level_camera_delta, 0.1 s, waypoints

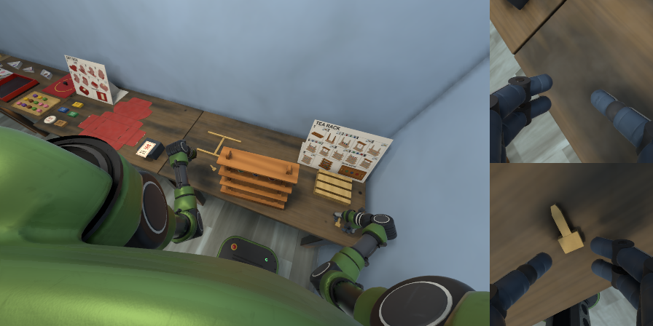R 510 915 165, 1 100 -1, 65 -2 -76, 36, tips 0 -27 145, 12 26 147, -12 26 146. L -363 827 516, -49 84 23, 83 38 40, 36, tips 0 27 145, 12 -26 146, -12 -26 146. Base. Camera 1720, 0 86 51, 100 0 0

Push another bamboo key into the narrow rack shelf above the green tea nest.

R499529500500500500499t500499500i500500500m500499500 L500500500500501501499t500499500i500500499m500500499 B500500500
